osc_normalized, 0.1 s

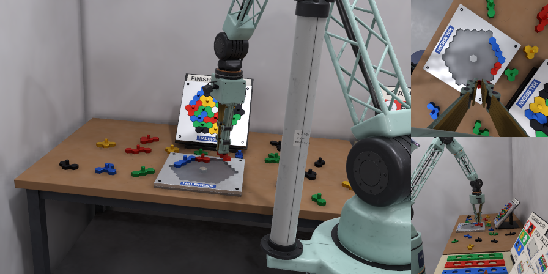R 565 381 83, -1 1 -100, 91 41 0, 11. Base. Camera -827 306 609, 94 9 -34, 12 -99 5

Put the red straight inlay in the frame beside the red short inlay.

[0.004, -0.001, 0.000, 0.000, 0.001, 0.012, 1.00, 0.000, 0.000, 0.000]
